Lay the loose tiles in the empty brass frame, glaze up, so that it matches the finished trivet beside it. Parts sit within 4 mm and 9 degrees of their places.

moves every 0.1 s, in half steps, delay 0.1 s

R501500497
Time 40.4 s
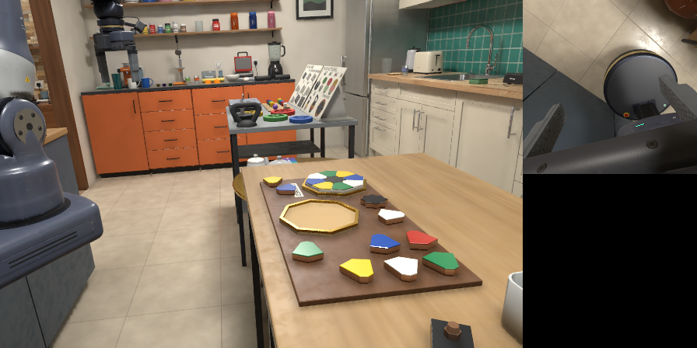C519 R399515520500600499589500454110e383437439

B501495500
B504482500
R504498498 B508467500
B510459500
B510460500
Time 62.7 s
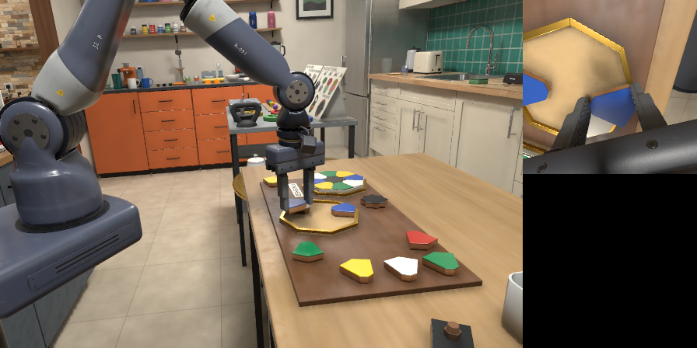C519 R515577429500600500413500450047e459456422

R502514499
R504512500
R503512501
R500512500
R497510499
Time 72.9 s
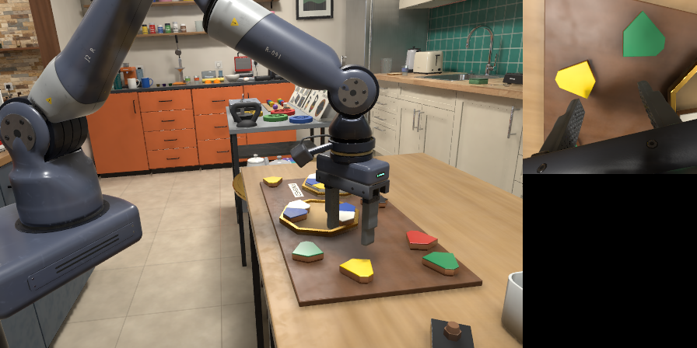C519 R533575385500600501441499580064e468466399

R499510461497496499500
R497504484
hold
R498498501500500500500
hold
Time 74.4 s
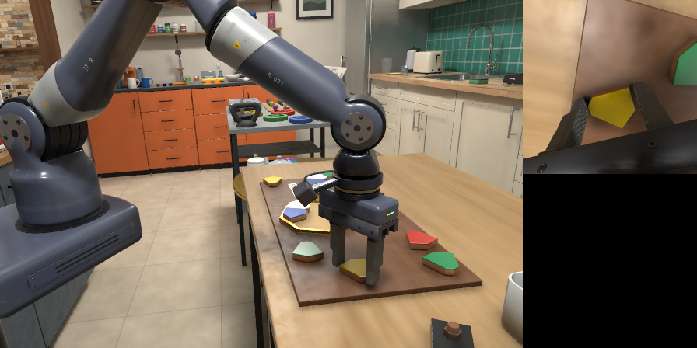C519 R533584378499600500439499579048e471471395

R498498501500500500460
R498498501500500500490
R498498501500500500490
R500498500500500500490
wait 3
R498484501
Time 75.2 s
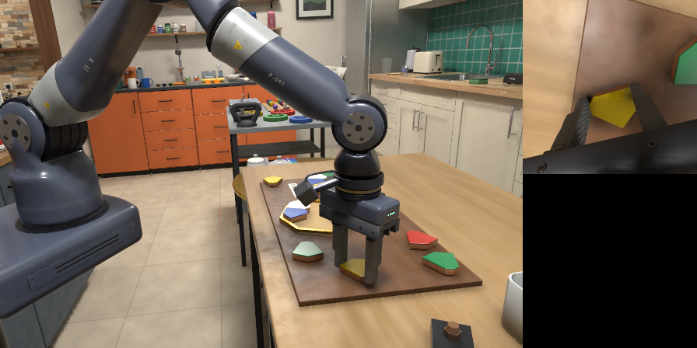C519 R533584378499600501439499579047e471471395

R497468503499498498500
R495460509499488498500
R494462518500476500500
R491468530501458502500
R489476540501444502500
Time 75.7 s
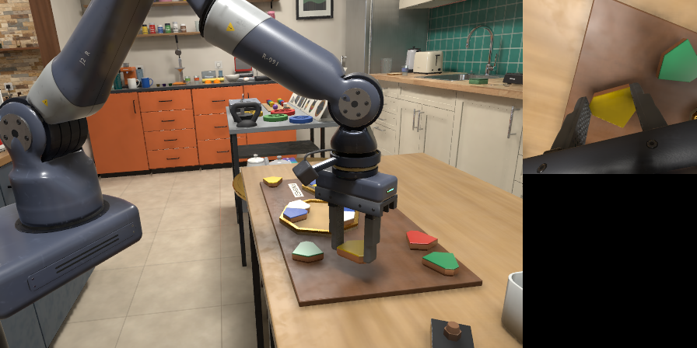C519 R532575383499600500421499561047e467465398

R486488545500438500500
R485496546500436500500
R487498547500434500500
R487498547500434500500
R487498547500434500500
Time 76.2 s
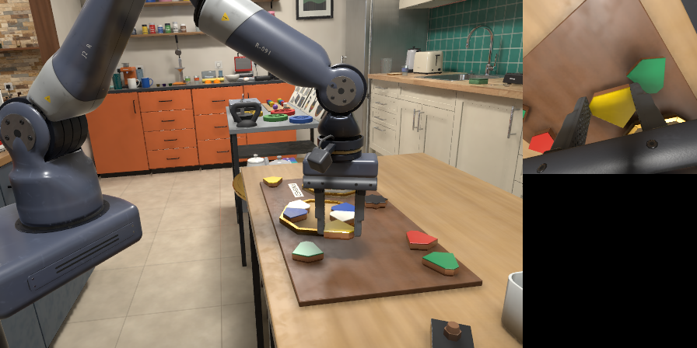C519 R528574395499600500400499503047e465461405

R486498545500436500500
R485498546500434500500
R487500547500434500500
R487500547502434499500
R486502545502434499500
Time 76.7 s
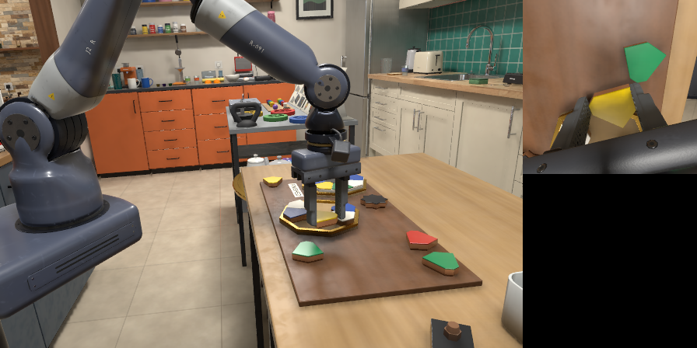C519 R525574408500600500418500443047e463459411

R486504545500434500500
R486506545500436500500
R487508547501436502500
R487510542500440500500
R489510531500454500500
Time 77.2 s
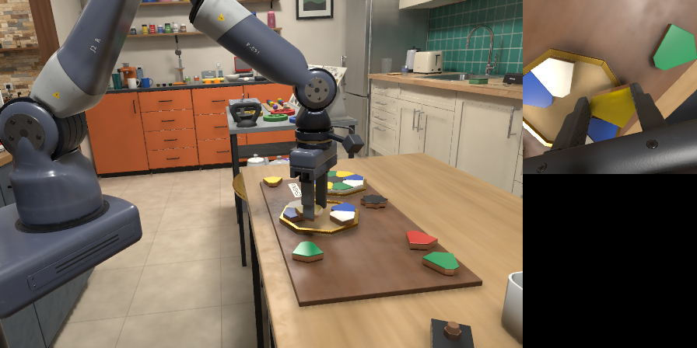C519 R522576419499600500460500409047e462458417

R491506521500468500500
R497504512500484500500
hold
hold
hold
R500504500500498500500
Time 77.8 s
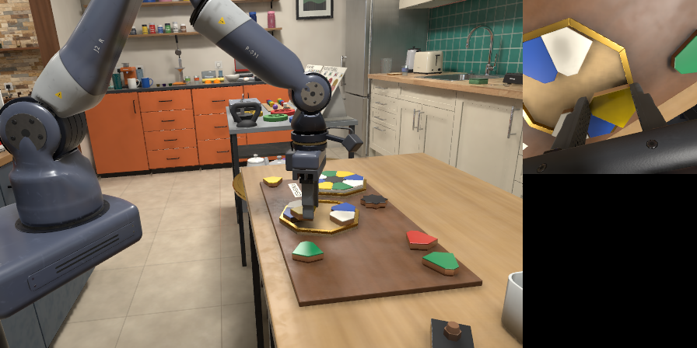C519 R521577422500600500473500404047e462458419

R500510500
R501512502
R502510504502500499500
R502512504
R498512501
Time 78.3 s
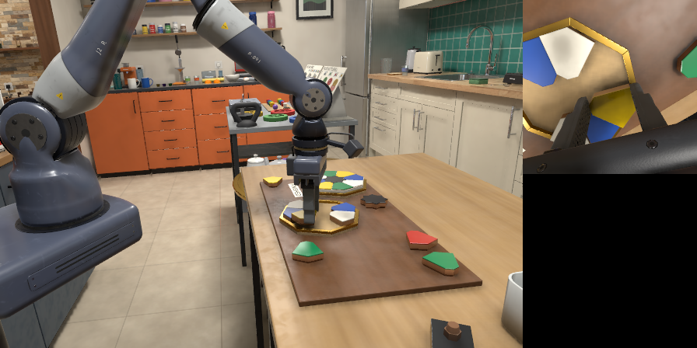C519 R522581422500600501474500403047e464460419

R497510499
R497508499
hold
hold
R499500498500500500510
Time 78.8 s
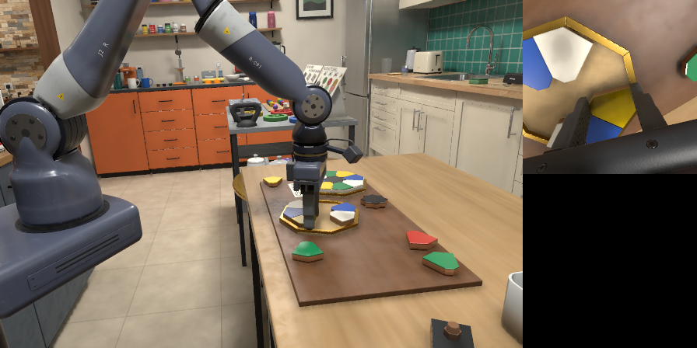C519 R521583422500600500474500403047e465461419

R499500498500500500507
hold
hold
R498498501
R498486501
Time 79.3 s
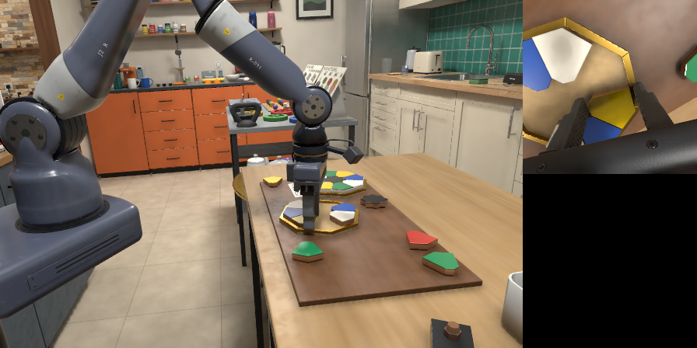C519 R521583422499600500474500403054e465461419

R499474498500498500510
R498472486500490500500
R495474467500480500500
R492478445500464500500
R489484427500450500500
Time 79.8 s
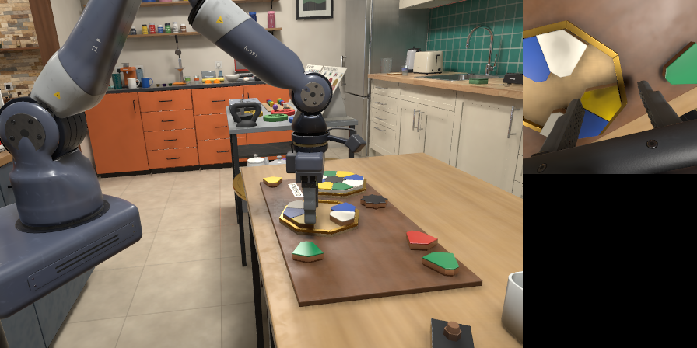C519 R521576415500600501490501400064e461457415

R489494418498446501500
R490502420498446501500
R491508439500458500500
R494508461499472498500
R496504480497486499500
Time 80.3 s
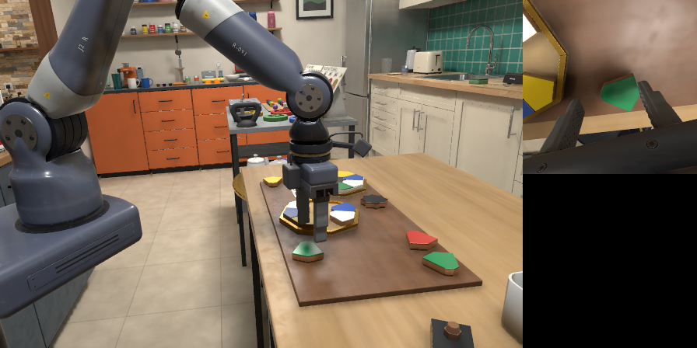C519 R518577397500600501532501405064e460457406

R500500494498496501500
hold
hold
R498514501
R499530503
